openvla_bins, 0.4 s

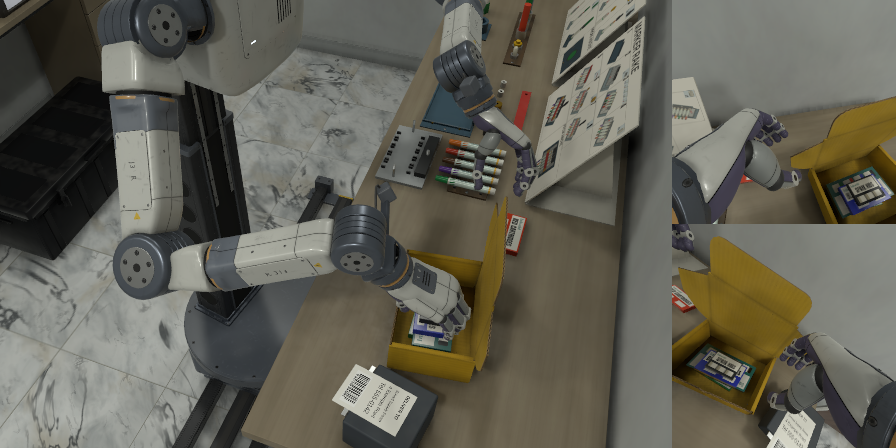R 142 133 953, 3 55 83, 98 16 -15, 53, tips 15 13 125, 21 81 126, 4 81 126, -13 81 121, -27 82 109. L 293 -69 1098, -11 95 28, -98 -15 13, 55, tips 15 -10 124, 21 -80 125, 4 -80 125, -13 -80 121, -28 -82 109. Base. Camera 986, 0 -67 -74

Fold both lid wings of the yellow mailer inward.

143 149 75 170 134 122 140 128 128 128 128 128 128 128 128 128 128 128 128 128 128 128 128 128 128 128 128 128 130 128 126 128 128 128 128 128 128 128 128 128 128 128 128 128 128 128 128
